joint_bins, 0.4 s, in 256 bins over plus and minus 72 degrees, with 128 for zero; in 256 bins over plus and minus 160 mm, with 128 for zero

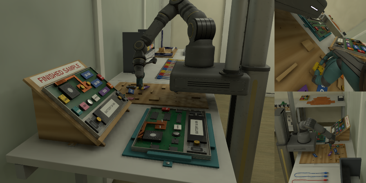R joints 67 56 54 128 -19 33 -100, 331 35 798, 0 0 -100, -9 100 0, 11, tips 15 22 91, 15 54 92, 6 37 54. Torso joints 556. Base. Camera 91 1098 1124, 22 -93 -30, -97 -23 -1

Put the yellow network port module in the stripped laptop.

104 125 134 134 129 122 140 0 128 128 128 128 128 128 128 129 127 128 128 128 128
